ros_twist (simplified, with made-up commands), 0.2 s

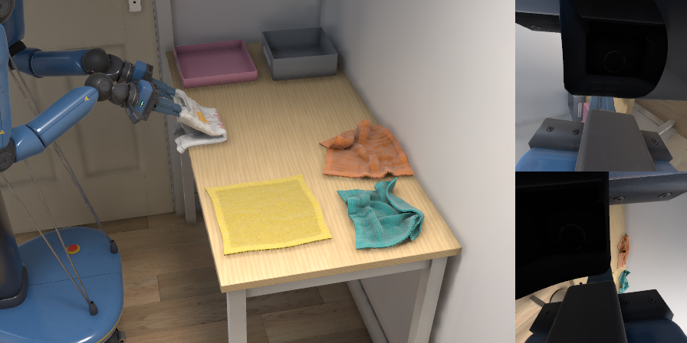R 467 -46 121, 87 11 -48, 48 6 88, 2. L 461 50 120, 87 -11 -48, -48 6 -88, 3. Base. Camera 367 -1657 1093, 16 79 -60, 98 -20 0

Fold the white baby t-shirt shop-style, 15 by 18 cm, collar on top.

right_twist: {linear: {x: 0.009, y: 0.002, z: 0.015}, angular: {x: -0.03, y: 0.03, z: -0.02}}
right_gripper: {position: 0.005}
left_twist: {linear: {x: 0.009, y: 0.000, z: 0.016}, angular: {x: 0.00, y: 0.09, z: -0.01}}
left_gripper: {position: 0.005}
cmd_vel: {linear: {x: 0.000, y: 0.000}, angular: {z: 0.00}}
